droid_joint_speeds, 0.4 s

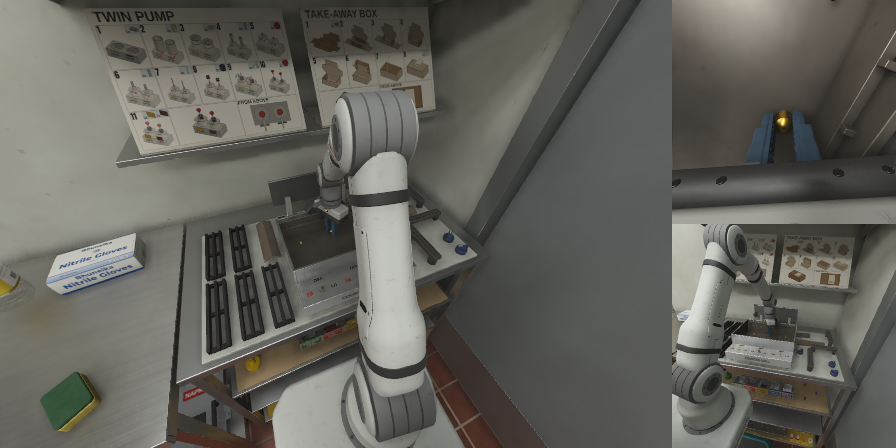R joints 8 26 108 0 46 55, 557 -69 962, 0 0 -100, 89 46 0, 17. Torso joints 505. Base. Camera 1 121 1542, 68 -25 -68, -35 -94 0

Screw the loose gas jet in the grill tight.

[0.00, 0.00, 0.00, 0.00, 0.00, 2.23, 1.00, 0.000, 0.000, 0.000, 0.000]
